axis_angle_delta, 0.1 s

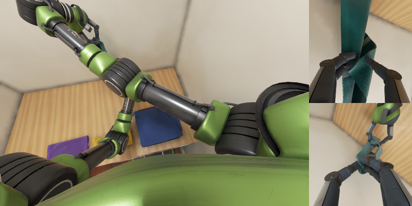R 681 163 1282, 25 -24 -94, -62 71 -34, 0, tips 0 -7 142, 12 4 144, -12 8 145. L 655 168 1090, 85 40 -35, -42 91 3, 23, tips 0 21 146, 12 -19 146, -12 -19 146. Base. Head -12 64. Camera 96 -11 1652, 43 -9 -90, -21 -98 0

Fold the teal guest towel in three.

right position: 0.0 0.0 0.0; thumb: 0.0 2.1 -1.2; index: 0.0 -1.6 -0.9; middle: 0.0 -1.9 -0.9
left position: 0.2 0.1 0.3; rotation: -0.02 -0.98 -0.19 0.1; gripper: 2.3; thumb: 0.0 0.0 0.0; index: 0.0 -0.1 0.0; middle: 0.0 -0.1 0.0
base: 0.0 0.0 0.0
